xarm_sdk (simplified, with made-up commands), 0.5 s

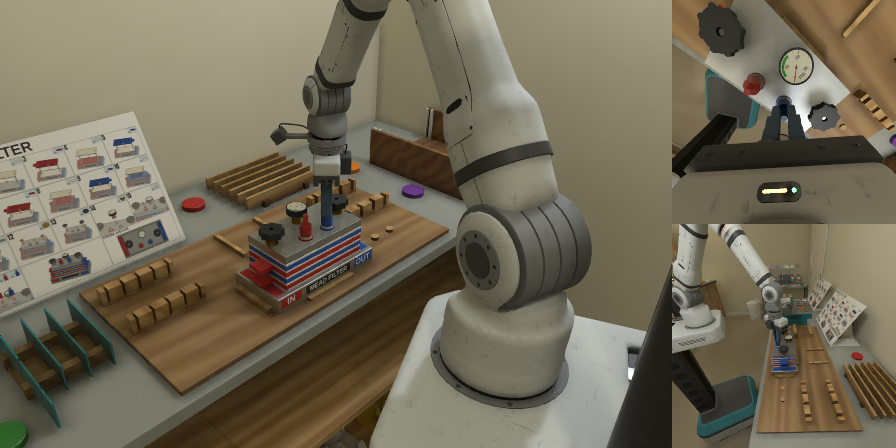R 422 -331 164, 0 0 -100, 37 -93 1, 9. Base. Camera 55 580 703, 31 -81 -50, -93 -36 1
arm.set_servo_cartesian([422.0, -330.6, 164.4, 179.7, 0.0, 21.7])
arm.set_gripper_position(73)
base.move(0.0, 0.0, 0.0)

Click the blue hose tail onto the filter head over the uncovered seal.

arm.set_servo_cartesian([422.6, -331.3, 149.3, 179.9, 0.1, 21.7])
arm.set_gripper_position(1)
base.move(0.1, 0.0, 0.0)
